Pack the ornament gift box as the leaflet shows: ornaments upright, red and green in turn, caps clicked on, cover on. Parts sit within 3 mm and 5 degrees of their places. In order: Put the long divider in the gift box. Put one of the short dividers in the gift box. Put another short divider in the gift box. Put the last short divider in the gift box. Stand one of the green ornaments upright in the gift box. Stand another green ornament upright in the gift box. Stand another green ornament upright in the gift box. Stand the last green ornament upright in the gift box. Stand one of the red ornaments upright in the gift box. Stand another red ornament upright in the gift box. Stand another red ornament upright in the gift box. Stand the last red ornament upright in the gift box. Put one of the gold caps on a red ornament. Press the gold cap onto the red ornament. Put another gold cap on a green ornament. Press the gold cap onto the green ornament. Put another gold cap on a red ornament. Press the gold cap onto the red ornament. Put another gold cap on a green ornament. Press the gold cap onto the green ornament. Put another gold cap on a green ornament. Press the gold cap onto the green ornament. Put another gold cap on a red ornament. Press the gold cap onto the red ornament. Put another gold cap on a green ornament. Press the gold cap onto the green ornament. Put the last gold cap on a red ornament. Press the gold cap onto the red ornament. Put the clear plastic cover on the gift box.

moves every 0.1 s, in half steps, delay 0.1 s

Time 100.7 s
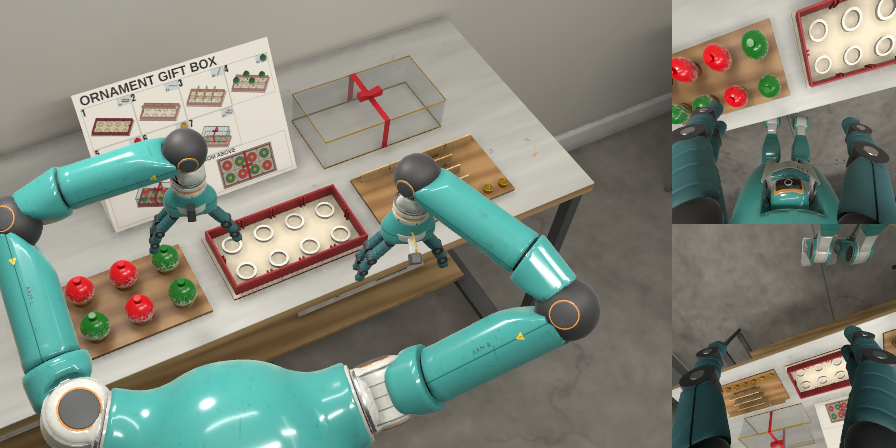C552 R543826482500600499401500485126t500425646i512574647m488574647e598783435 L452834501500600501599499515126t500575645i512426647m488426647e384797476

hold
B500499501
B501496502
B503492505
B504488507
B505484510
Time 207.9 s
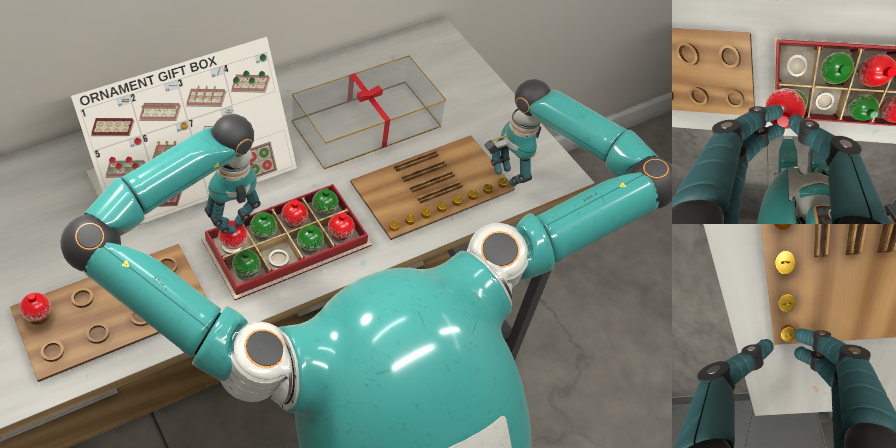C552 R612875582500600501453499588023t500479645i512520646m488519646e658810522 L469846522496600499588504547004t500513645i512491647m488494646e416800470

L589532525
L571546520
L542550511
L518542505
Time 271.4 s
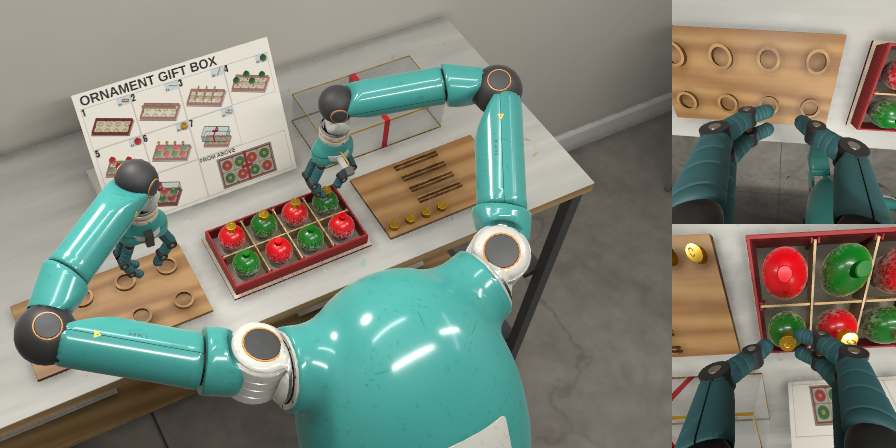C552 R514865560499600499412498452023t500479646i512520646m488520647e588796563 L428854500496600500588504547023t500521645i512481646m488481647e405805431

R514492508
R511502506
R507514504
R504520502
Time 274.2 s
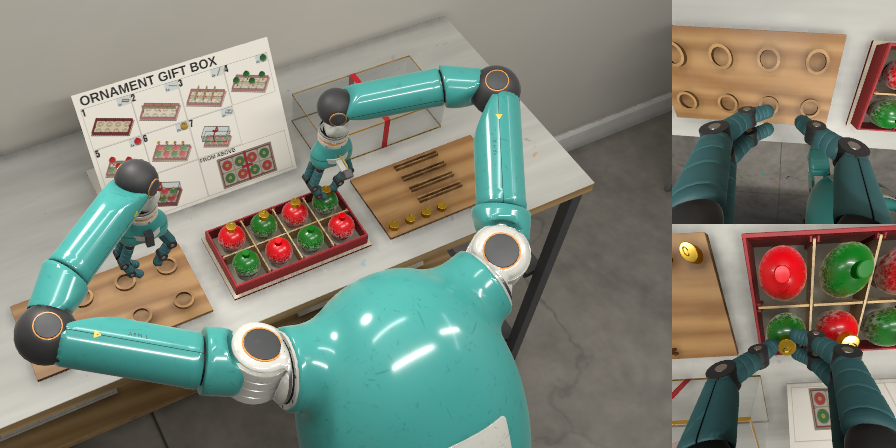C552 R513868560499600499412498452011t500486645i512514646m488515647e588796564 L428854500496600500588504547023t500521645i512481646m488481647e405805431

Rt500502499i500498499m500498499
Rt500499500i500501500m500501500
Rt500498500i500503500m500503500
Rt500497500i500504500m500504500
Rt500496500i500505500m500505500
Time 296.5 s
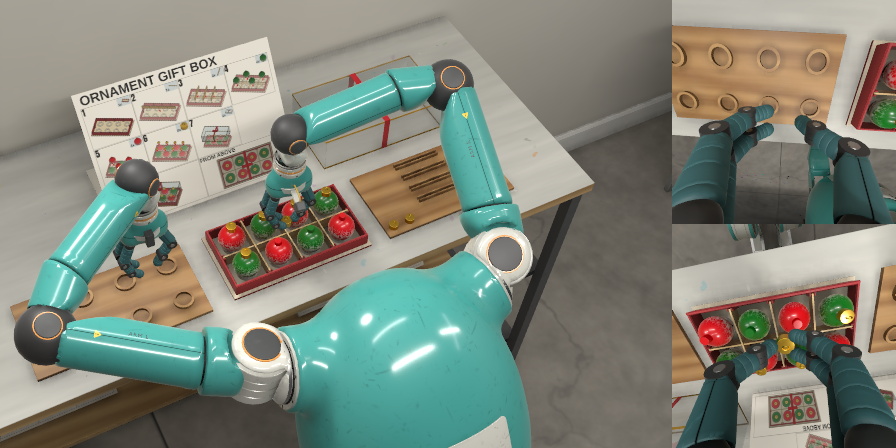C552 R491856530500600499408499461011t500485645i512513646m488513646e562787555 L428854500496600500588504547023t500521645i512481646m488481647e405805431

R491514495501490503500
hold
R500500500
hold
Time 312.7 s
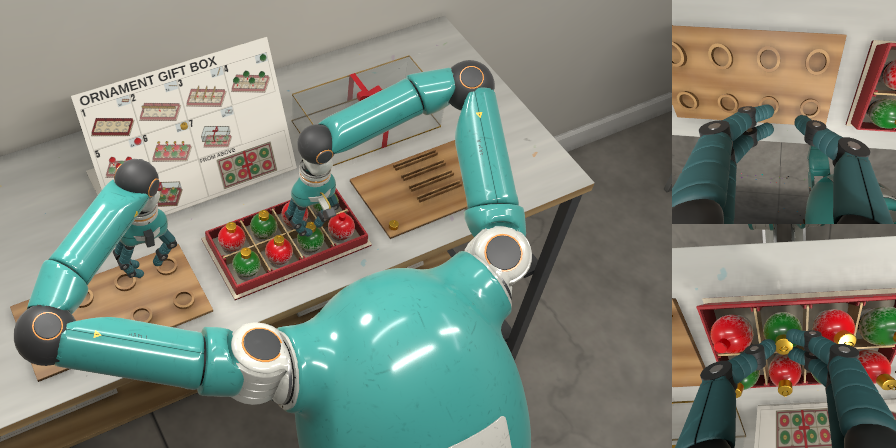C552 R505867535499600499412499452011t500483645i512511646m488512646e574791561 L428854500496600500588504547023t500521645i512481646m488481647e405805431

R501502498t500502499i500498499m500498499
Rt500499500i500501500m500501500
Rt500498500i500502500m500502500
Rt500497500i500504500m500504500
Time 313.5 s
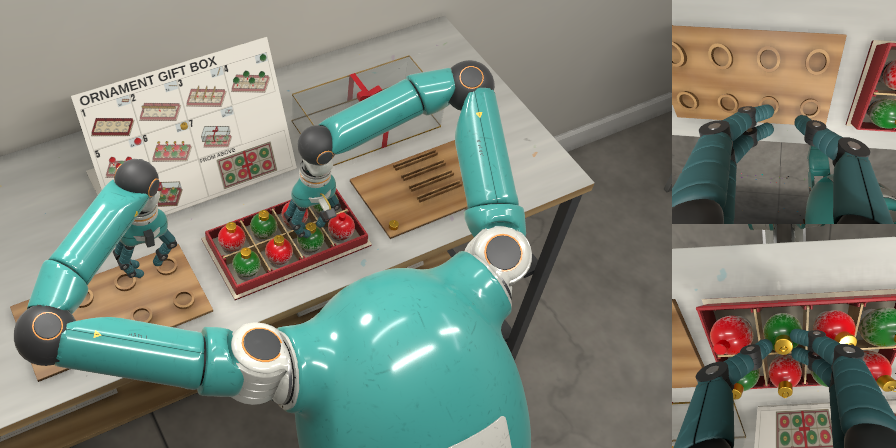C552 R505867535499600499412499452020t500478645i512516646m488516646e574791561 L428854500496600500588504547023t500521645i512481646m488481647e405805431

R505492503m500503500
R509484505499500502500
R514480508i500501500
R518484509
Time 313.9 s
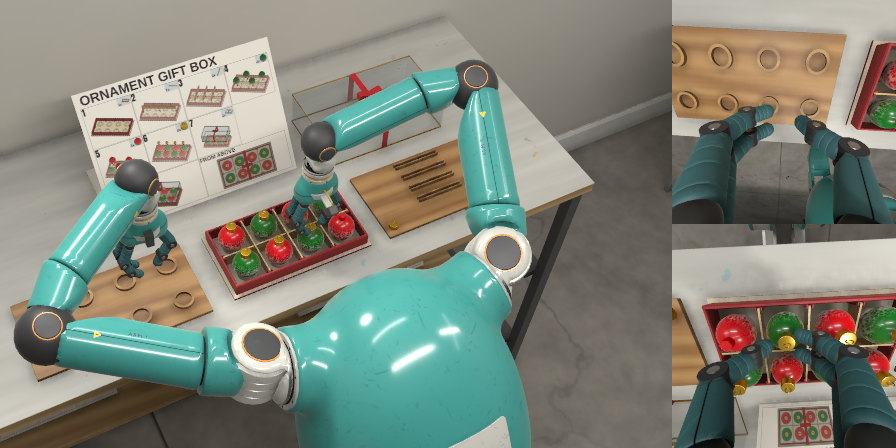C552 R506865536498600499412498452022t500479645i512519646m488519646e576791561 L428854500496600500588504547023t500521645i512481646m488481647e405805431

R516494509
R512504507
R507514504
R502518501
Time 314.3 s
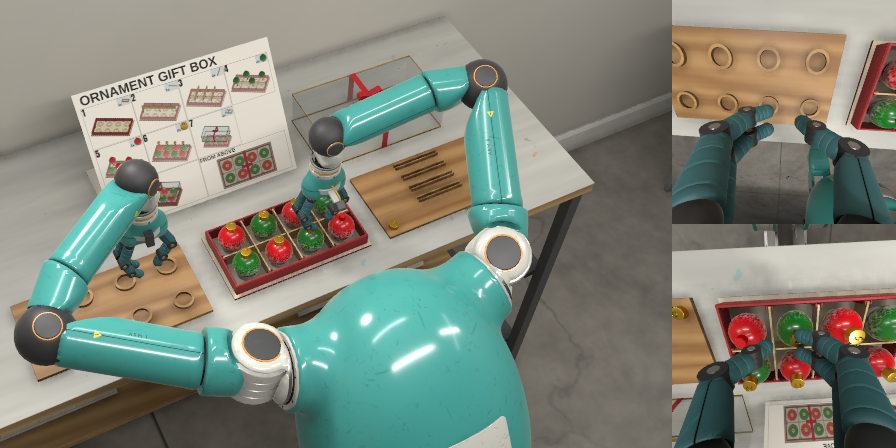C552 R509864537498600499412498452023t500479645i512519646m488519646e580791561 L428854500496600500588504547023t500521645i512481646m488481647e405805431

R500516500i500501501m500501501
R502512501
R502502501i500503502m500503502
R500492500
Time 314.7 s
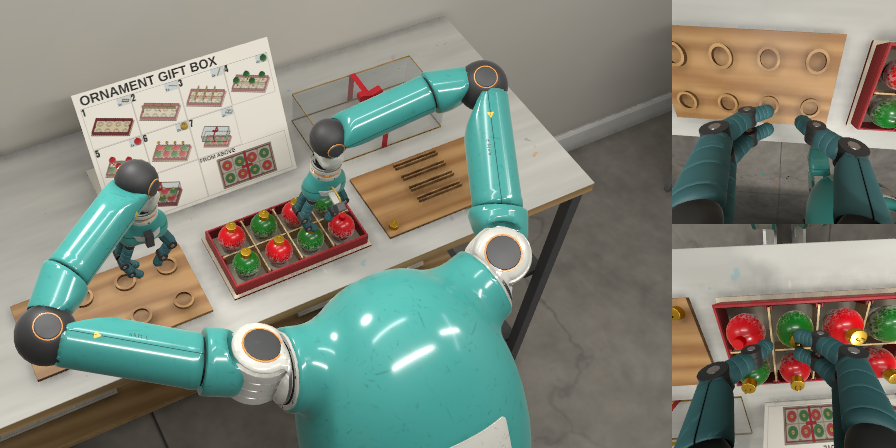C552 R509865537497600498412497452022t500479645i512519646m488519646e581791561 L428854500496600500588504547023t500521645i512481646m488481647e405805431

R489494494i500503502m500503502
R479500489i500501500m500501500e472492494
R481514490
R489522494t500503500i500494499m500494499
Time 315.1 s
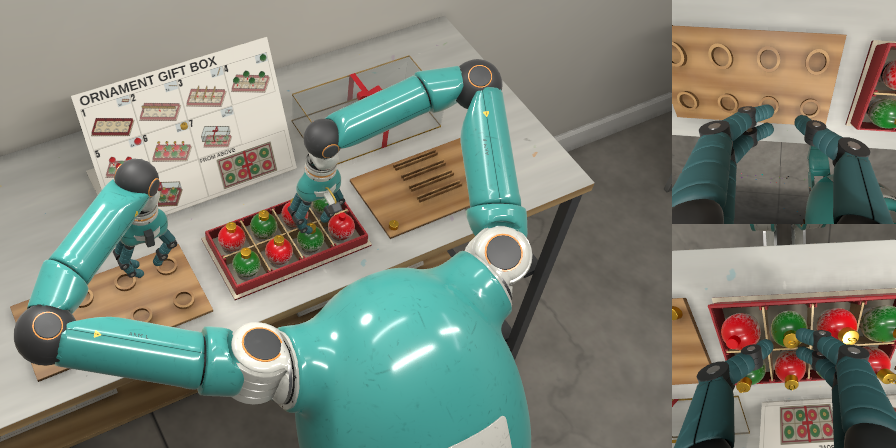C552 R506865536498600499412498452024t500479645i512521647m488521647e576791561 L428853500496600500588504547023t500521645i512481646m488481647e405805431

R498520499t500504501
R500510500
Rt500504500i500495500m500495500
Rt500506500i500495500m500495500
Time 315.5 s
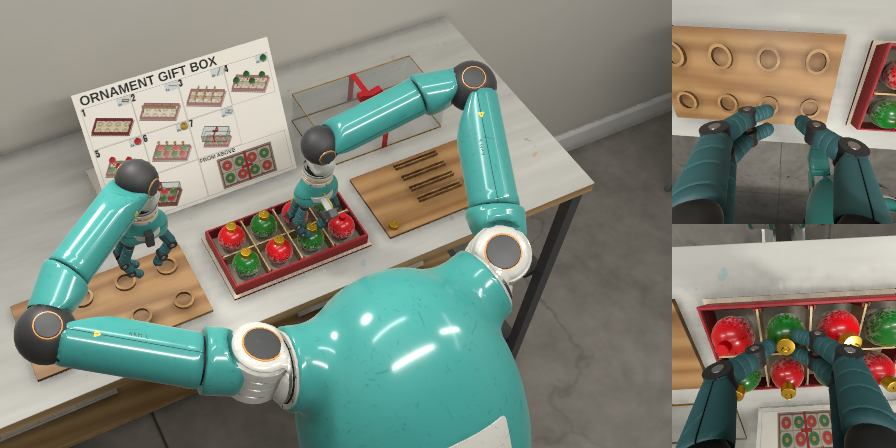C552 R506868535498600499412498452016t500483646i512516646m488516646e575792561 L428854500496600500588504547023t500521645i512481646m488481647e405805431

R500498500t500501499m500495500
R500496500t500503499i500499499m500499499
R500492500t500506497i500497498m500496498
R500488500t500511496i500495498m500494497
R500490500t500511496i500493498m500493497
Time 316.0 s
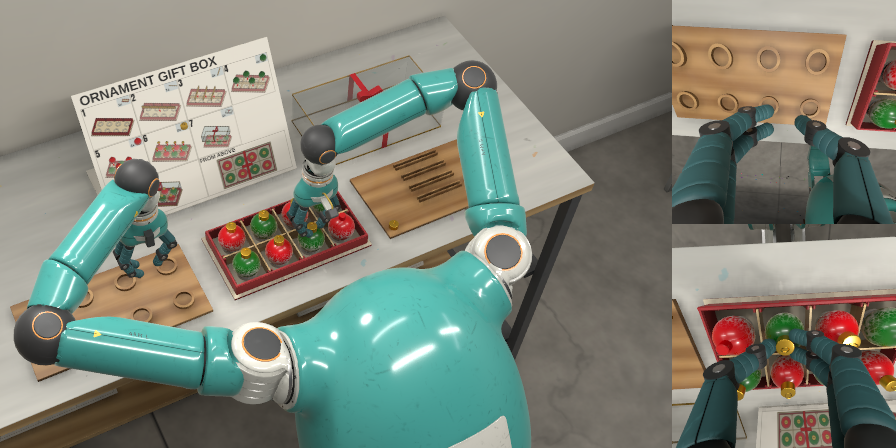C552 R506867535498600499412498452013t500484646i512514646m488514647e576792561 L428854500496600500588504547023t500521645i512481646m488481647e405805431

Rm500492497
hold
Ri500493497
hold
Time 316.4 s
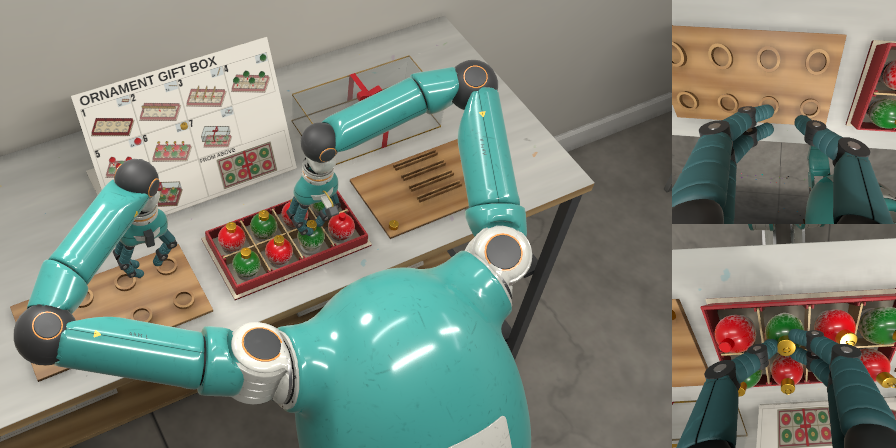C552 R506866535498600499412498452011t500485645i512513646m488514646e576791561 L428854500496600500588504547023t500521645i512481646m488481647e405805431

R498508499
R498514499
R500514500
R500508500t500507498i500495499m500494498
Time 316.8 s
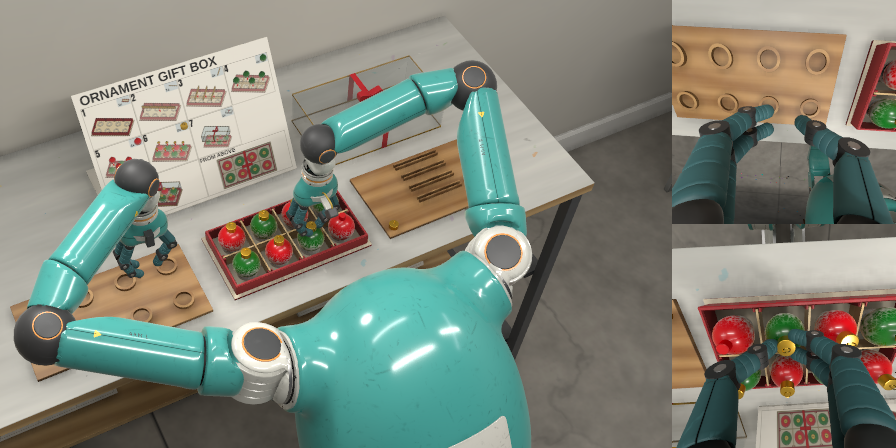C552 R506868535498600499412498452011t500485645i512513646m488514646e575792561 L428854500496600500588504547023t500521645i512481646m488481647e405805431

Rt500502499i500498499m500498499
Rt500499500i500501500m500501500
Rt500498500i500502500m500502500
Rt500497500i500503500m500504500
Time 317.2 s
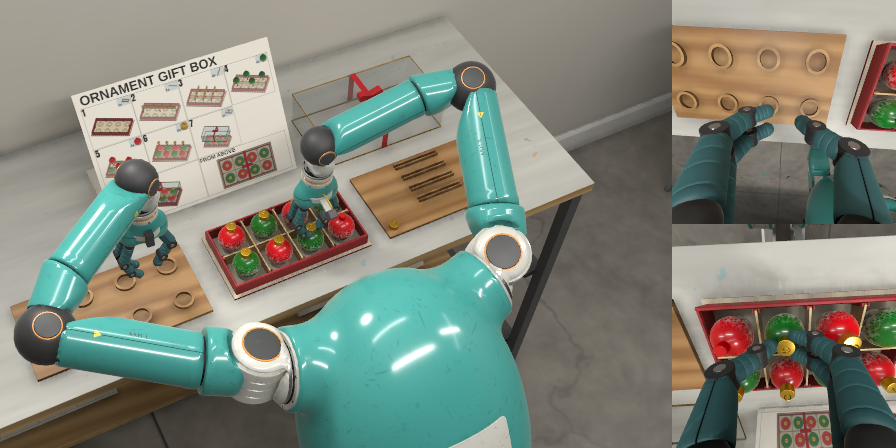C552 R506868535498600499412498452014t500484646i512514646m488515647e575792561 L428854500496600500588504547023t500521645i512481646m488481647e405805431

Rt500496500i500504500m500505500
Rt500495500i500506500m500505500
Rt500497500m500503500
Ri500503500
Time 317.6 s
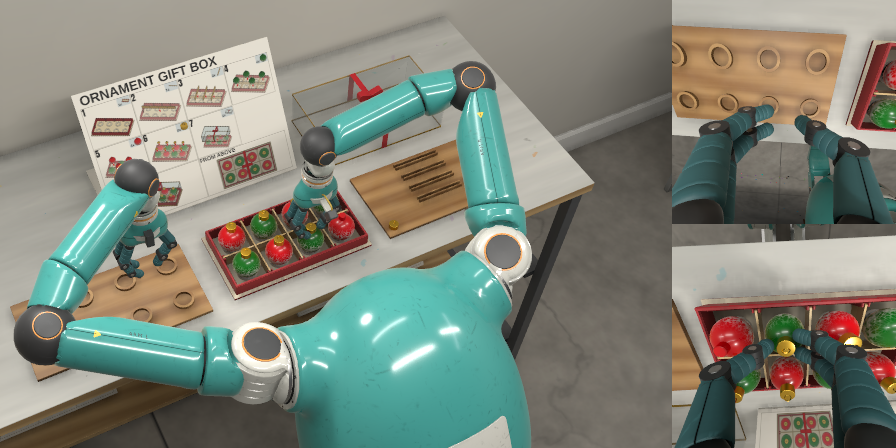C552 R506869535498600499412498452022t500479646i512518646m488520647e575792561 L428854500496600500588504547023t500521645i512481646m488481647e405805431

hold
R500498500
R500482500
R502466501500504500500t500501500
R507460504500516500500i500499500m500499500e515476490
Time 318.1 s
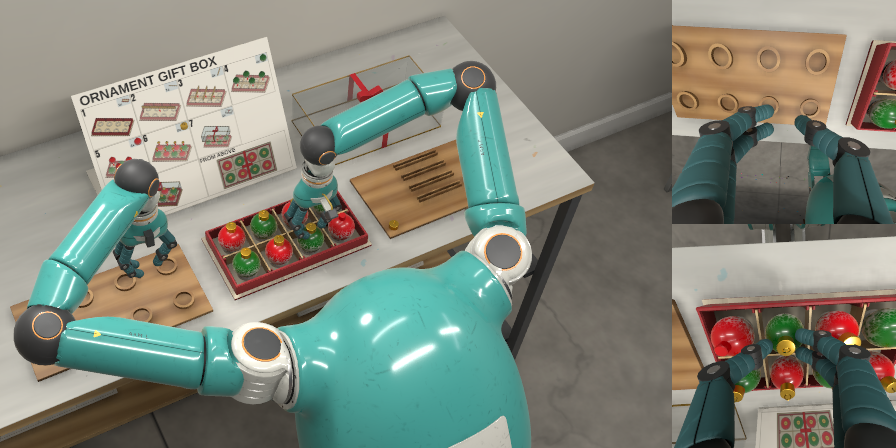C552 R506866535498600499412498453024t500479646i512520646m488520647e576791561 L428854500496600500588504547023t500521645i512481646m488481647e405805431

R517464507500528500500e524476490
R529474509500534500500e533480493
R537486511500536500500
R540496515500536500500
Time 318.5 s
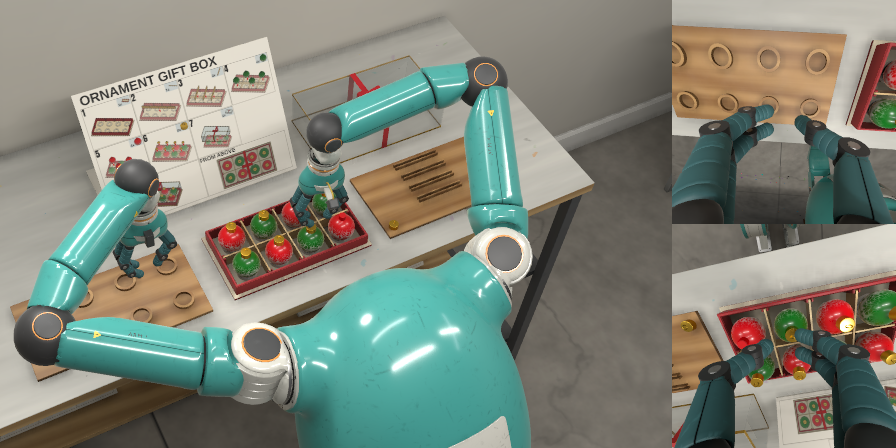C552 R510859537498600499404498472023t500480646i512520646m488520647e583787559 L428853500496600500588503547023t500521645i512481646m488481647e405805431

R540502515498536499500
R541504513498536499500
R541506513501538498500
R541508513501538498500
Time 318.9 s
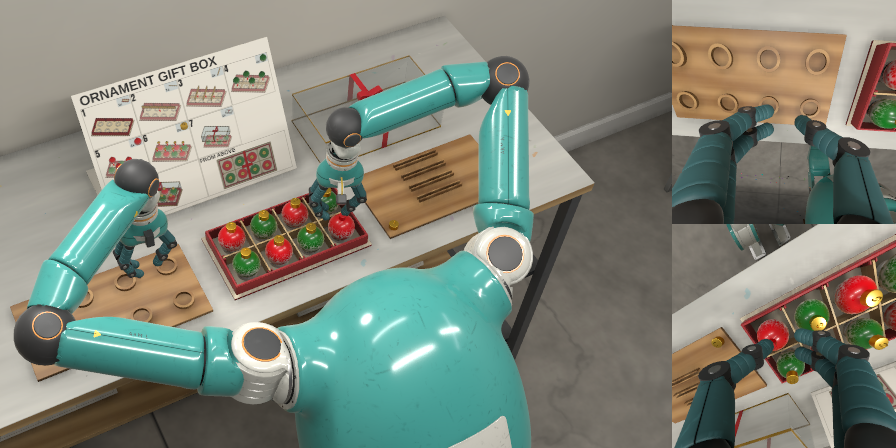C552 R519860540498600499400498499023t500480646i512519646m488520647e592787559 L428854500496600500588503547023t500521645i512481646m488481647e405805431

R541510513500536500500e542498493
R540512515500536500500
R540510515500536500500
R541512513500536500500
